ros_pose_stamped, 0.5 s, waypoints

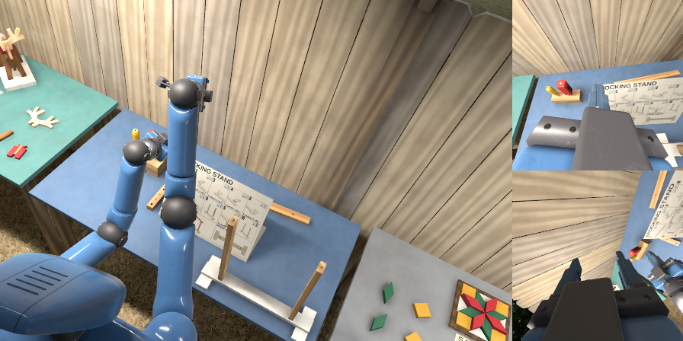R 716 -94 697, 77 0 -63, -63 -7 -77, 66. L 724 5 434, 80 -20 -56, -40 -88 -26, 0. Base. Camera -219 -330 1544, 64 2 -77, 21 -97 15
right_pose: {position: {x: 0.7157, y: -0.0937, z: 0.6974}, orientation: {x: -0.662, y: 0.615, z: -0.314, w: 0.292}}
right_gripper: {position: 0.0659}
left_pose: {position: {x: 0.7240, y: 0.0054, z: 0.4340}, orientation: {x: -0.849, y: 0.246, z: -0.467, w: 0.016}}
left_gripper: {position: 0.0000}
base: {forward: 0.0000, left: 0.0000, turn_left: 0.000}

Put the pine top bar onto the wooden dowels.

right_pose: {position: {x: 0.7171, y: -0.0933, z: 0.6976}, orientation: {x: -0.662, y: 0.616, z: -0.313, w: 0.292}}
left_pose: {position: {x: 0.7249, y: 0.0048, z: 0.4340}, orientation: {x: -0.849, y: 0.250, z: -0.465, w: 0.014}}
left_gripper: {position: 0.0002}
base: {forward: 0.0436, left: -0.1401, turn_left: 0.079}
